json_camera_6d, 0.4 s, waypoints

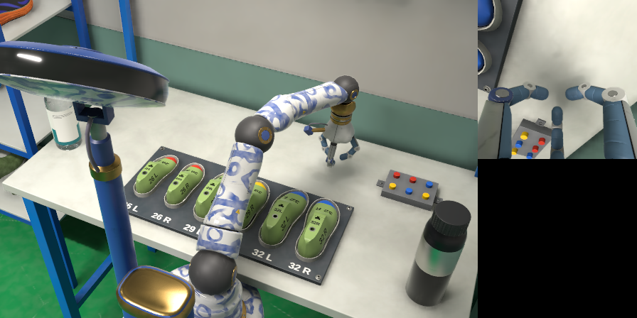R 288 1 1677, -1 76 65, 43 -58 69, 30, tips 0 -24 133, 20 11 133, -20 11 132. Base. Camera 1156, 1 -76 -65
{"arm": {"position": [0.288, 0.001, 1.677], "rotation": [-0.903, -0.282, 0.325, 0.430, -0.581, 0.691], "gripper": 0.030, "thumb": [0.000, -0.024, 0.133], "index": [0.020, 0.011, 0.133], "middle": [-0.020, 0.011, 0.132]}, "base": [0.000, 0.000, 0.000]}

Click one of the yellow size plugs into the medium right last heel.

{"arm": {"position": [0.290, 0.003, 1.677], "rotation": [-0.903, -0.284, 0.323, 0.430, -0.580, 0.691], "gripper": 0.030, "thumb": [0.000, -0.023, 0.133], "index": [0.020, 0.012, 0.133], "middle": [-0.020, 0.011, 0.133]}, "base": [-0.001, -0.076, 0.000]}
